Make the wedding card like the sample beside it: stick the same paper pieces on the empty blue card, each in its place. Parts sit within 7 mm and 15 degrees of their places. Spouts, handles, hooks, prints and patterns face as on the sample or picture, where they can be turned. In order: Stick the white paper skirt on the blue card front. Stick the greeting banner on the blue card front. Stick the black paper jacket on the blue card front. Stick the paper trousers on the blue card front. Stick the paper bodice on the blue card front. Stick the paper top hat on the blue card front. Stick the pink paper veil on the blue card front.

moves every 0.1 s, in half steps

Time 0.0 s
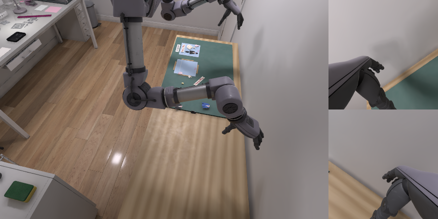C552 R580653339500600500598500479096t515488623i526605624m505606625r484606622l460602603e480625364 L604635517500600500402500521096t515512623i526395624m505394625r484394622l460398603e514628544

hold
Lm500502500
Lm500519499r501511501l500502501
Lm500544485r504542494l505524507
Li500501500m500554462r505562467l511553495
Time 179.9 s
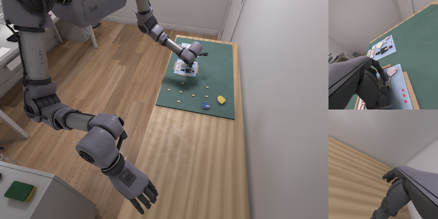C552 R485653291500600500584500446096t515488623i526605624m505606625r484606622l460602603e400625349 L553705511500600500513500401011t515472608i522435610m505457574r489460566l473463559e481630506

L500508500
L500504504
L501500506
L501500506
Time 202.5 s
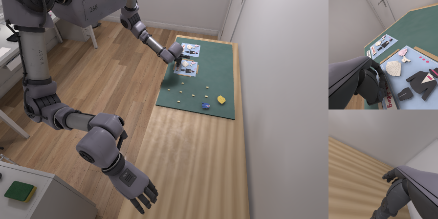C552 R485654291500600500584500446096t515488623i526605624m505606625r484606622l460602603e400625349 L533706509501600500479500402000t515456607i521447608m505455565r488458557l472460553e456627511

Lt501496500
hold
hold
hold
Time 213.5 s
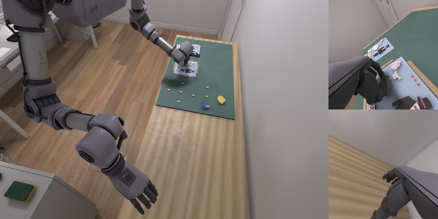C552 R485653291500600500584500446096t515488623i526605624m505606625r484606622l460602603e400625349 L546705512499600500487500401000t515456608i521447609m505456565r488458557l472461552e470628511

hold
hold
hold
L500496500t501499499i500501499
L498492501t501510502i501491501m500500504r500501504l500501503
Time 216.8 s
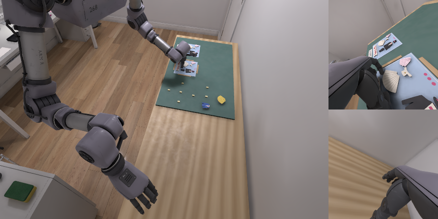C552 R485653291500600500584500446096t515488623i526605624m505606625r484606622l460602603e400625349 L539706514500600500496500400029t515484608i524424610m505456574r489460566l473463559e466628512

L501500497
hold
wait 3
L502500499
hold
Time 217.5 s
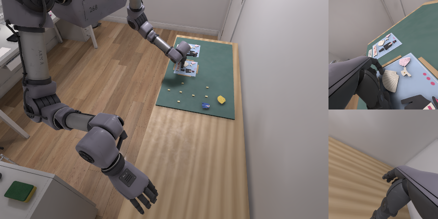C552 R485654291500600500584500446096t515488623i526605624m505606625r484606622l460602603e400625349 L540706513500600500496500400029t515484608i524423610m505456574r489460566l473463559e466628512

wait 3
L498500501
hold
L498502501
hold
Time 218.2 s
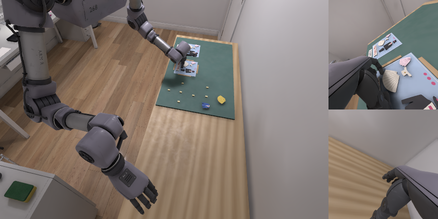C552 R485653291500600500584500446096t515488623i526605624m505606625r484606622l460602603e400625349 L540706513500600500496500400029t515484608i524423610m505456574r489460566l473463559e466628512

hold
hold
L502500499
L501500497
L501500497
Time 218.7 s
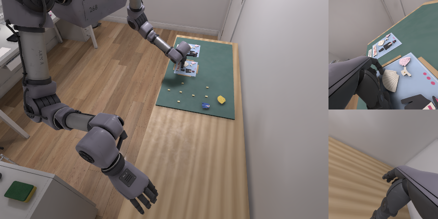C552 R485653291500600500584500446096t515488623i526605624m505606625r484606622l460602603e400625349 L540706513500600500496500400029t515484608i524423610m505456574r489460566l473463559e466628512

hold
hold
L499490503t500496500i500502500
L497480503500502500500t500494499i500504499m500500498r500499498l500500498
L497484503500506500500t500494499i500504499m500500497r500500497
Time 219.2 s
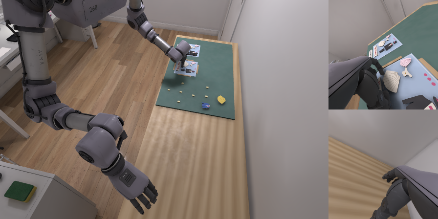C552 R485653291500600500584500446096t515488623i526605624m505606625r484606622l460602603e400625349 L540704513500600500495500400025t515481608i523425609m505456574r489460565l473462559e466627513

L495494504500512500500t500496499i500503499m500500497r500500497l500500497
L487498510500530500500t500502501i500500501m500500502r500500502l500500502
L477496517500552500500r500500503
L468498522500574500500
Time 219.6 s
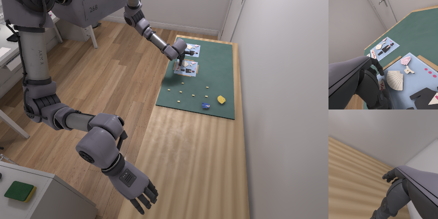C552 R485653291500600500584500446096t515488623i526605624m505606625r484606622l460602603e400625349 L537703515500600500475500403023t515479609i523427610m505456574r489460565l473463559e460624518

L465500524500586500500
L466504523500582500500
L471504519499570498500
L482504510499546498500
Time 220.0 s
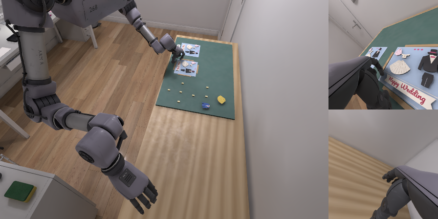C552 R485654291500600500584500446096t515488623i526605624m505606625r484606622l460602603e400625349 L531704520500600501428500431024t515480609i523426610m505456574r489460566l473462560e449613531

L489504505497524499500
L498508501
L499512503500502500500
L500512500
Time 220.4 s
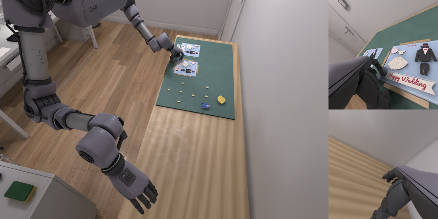C552 R485654291500600500584500446096t515488623i526605624m505606625r484606622l460602603e400625349 L529705521500600500421500439024t515480609i523426610m505456574r489460566l473462560e448611533

L499508498
L499504498
L499502498
L498500496
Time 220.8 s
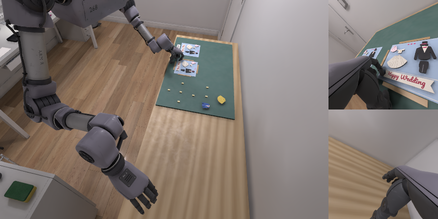C552 R485653291500600500584500446096t515488623i526605624m505606625r484606622l460602603e400625349 L529706520500600500421500439024t515480609i523426610m505456574r489460566l473462560e448612532

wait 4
L499500498
hold
hold
L499500503i500501499
L500500504
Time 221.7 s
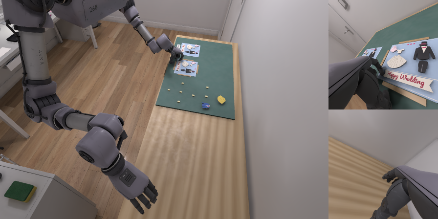C552 R485653291500600500584500446096t515488623i526605624m505606625r484606622l460602603e400625349 L529706520500600500421500439024t515481609i523426610m505456574r489460566l473462560e447612532

L502496504i500502499
L501492502i500501500
L500488500i500500501
L498488501
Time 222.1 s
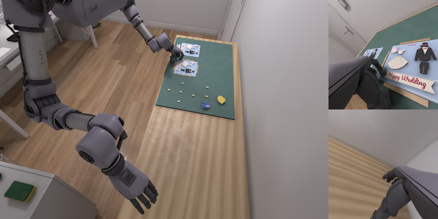C552 R485653291500600500584500446096t515488623i526605624m505606625r484606622l460602603e400625349 L529705520500600500421500439024t515481609i523427609m505456574r489460566l473462560e447611533

L500492500
hold
hold
hold
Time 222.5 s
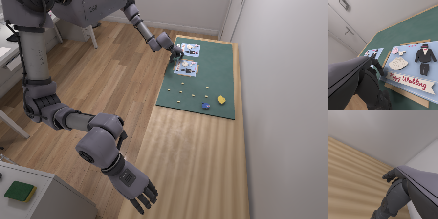C552 R485653291500600500584500446096t515488623i526605624m505606625r484606622l460602603e400625349 L529704520500600500421500439024t515480609i523427610m505456574r489460566l473462560e447610533

L500492500t500501500i500499500
L500484500t500505501i500495501
L504472500500502500500
L516464497500506500500
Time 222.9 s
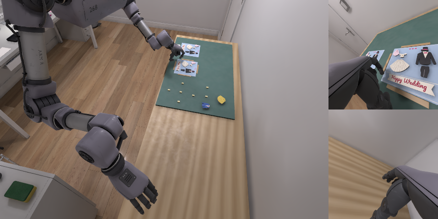C552 R485653291500600500584500446096t515488623i526605624m505606625r484606622l460602603e400625349 L529701520500600500420500439030t515484610i524423611m505456574r489460566l473462560e447608536

L541460495500516500500
L569462492500526500500
L599456488500536500500
L617448484500544500500
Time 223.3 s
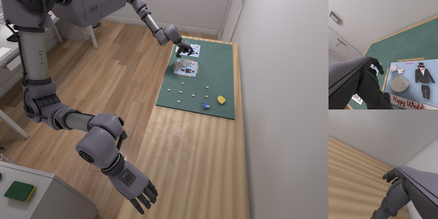C552 R485654291500600500584500446096t515488623i526605624m505606625r484606622l460602603e400625349 L542693519500600500411500453031t515485610i524422611m505456574r489460566l473462560e458604543

L626444483500548500500
L622446485500546500500
L607452486500540500500
L588460488499534498500
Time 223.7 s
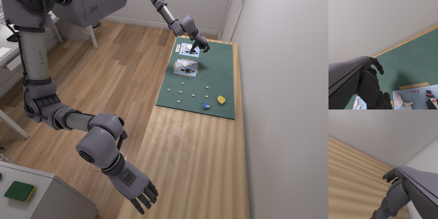C552 R485653291500600500584500446096t515488623i526605624m505606625r484606622l460602603e400625349 L569681515500600500401500487031t515485610i524422611m505456574r489460566l473462560e480596550

L553476492499520498500
L529488496500510500500
L510496498500504500500
L502498499
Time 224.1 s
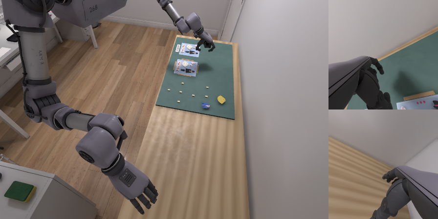C552 R485653291500600500584500446096t515488623i526605624m505606625r484606622l460602603e400625349 L574678514500600500400500494031t515485610i524422611m505456574r489460566l473462560e487594551

hold
hold
hold
hold
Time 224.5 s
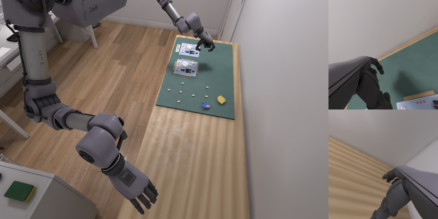C552 R485653291500600500584500446096t515488623i526605624m505606625r484606622l460602603e400625349 L574678514500600500400500494031t515485610i524422611m505456574r489460566l473462560e487593551

hold
hold
hold
hold
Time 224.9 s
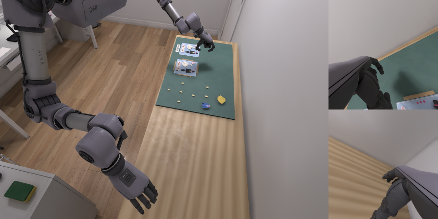C552 R485653291500600500584500446096t515488623i526605624m505606625r484606622l460602603e400625349 L574678514500600500400500494031t515485610i524422611m505456574r489460566l473462560e487593551

done
